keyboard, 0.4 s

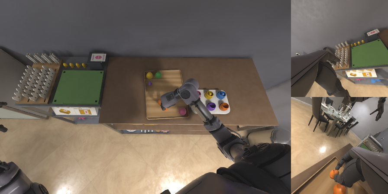R 132 740 233, 0 100 0, -95 0 -32, 3, tips 15 33 124, 21 59 125, 5 43 69, -12 41 61, -27 38 55. L -583 485 114, 0 100 0, 49 0 -87, 96, tips 15 12 123, 26 -105 124, 5 -106 125, -16 -106 122, -40 -102 103. Camera 850, 0 92 38, 100 0 0

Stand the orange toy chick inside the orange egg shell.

R> d95 w8 q5 x3
